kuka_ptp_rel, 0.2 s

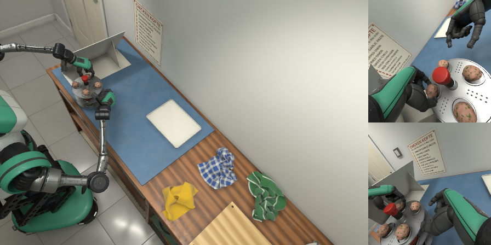R joints 62 35 -45 108 63 -51 72, 558 38 173, -7 85 -52, 100 7 0, 30, tips 15 16 124, 15 78 126, 6 43 74, -10 40 66, -21 39 59. L joints 132 59 -113 103 97 -55 16, 565 201 162, 0 0 -100, -88 47 0, 20, tips 15 -21 124, 15 -70 126, 7 -43 69, -10 -41 61, -22 -40 56. Torso joints 206. Base. Camera 227 -820 1354, 42 31 -85, 74 -65 13

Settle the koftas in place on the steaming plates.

R: PTP_REL {A1 1.68, A2 -2.20, A3 -0.08, A4 -6.36, A5 8.36, A6 0.06, A7 -10.30}
L: GRIP(5.9)
